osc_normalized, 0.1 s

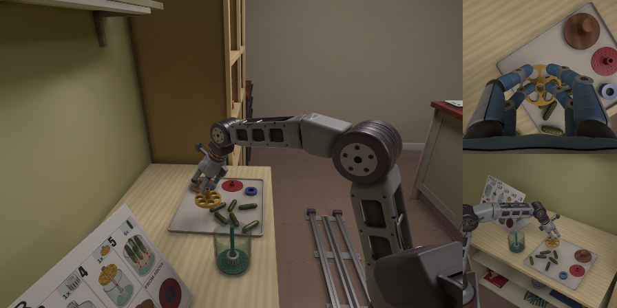R 940 73 132, 45 7 -89, 16 -99 1, 20, tips 18 -18 147, 18 18 147, -18 16 149, -18 -15 149. Base. Camera 271 539 626, 68 -60 -42, -67 -74 -3

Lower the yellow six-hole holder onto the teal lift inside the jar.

[-0.118, 0.047, 0.082, 0.001, 0.003, 0.038, 0.68, 0.000, 0.000, 0.000, 0.000, 0.000, 0.000, 0.000, 0.000, 0.000, 0.000, 0.000, 0.000, 0.000, 0.000, 0.000]
